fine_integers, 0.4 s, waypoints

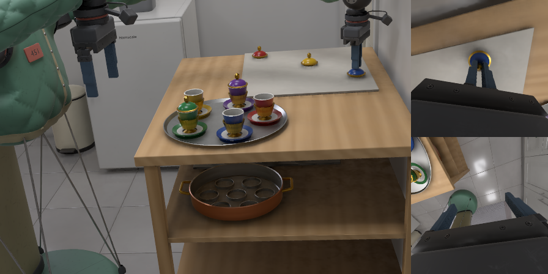R 513 -431 243, 0 0 -100, 0 -100 0, 110. L 1039 260 48, 0 0 -100, -34 -94 0, 12. Base. Camera 973 -1500 594, -21 89 -40, 98 19 -9
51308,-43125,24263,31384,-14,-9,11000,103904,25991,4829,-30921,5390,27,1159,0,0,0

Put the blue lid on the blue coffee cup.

51255,-43146,24283,31384,-11,-3,11000,101532,22420,9355,-30920,5395,20,0,1,3,-1
